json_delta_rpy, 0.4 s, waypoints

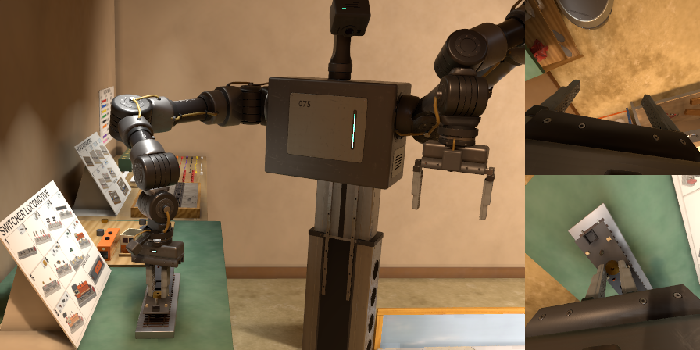R 533 -238 70, 0 0 -100, 23 -97 0, 22. L 440 366 349, 0 0 -100, 0 100 0, 110. Base. Camera 1477 489 605, -88 -44 -21, -45 89 4

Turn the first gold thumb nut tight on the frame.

{"right": {"position": {"x": 0.1, "y": 0.0, "z": -0.1}, "rotation": {"roll": -0.3, "pitch": -0.1, "yaw": -55.4}, "grip": 0.13}, "left": {"position": {"x": 0.0, "y": 0.2, "z": -0.2}}}
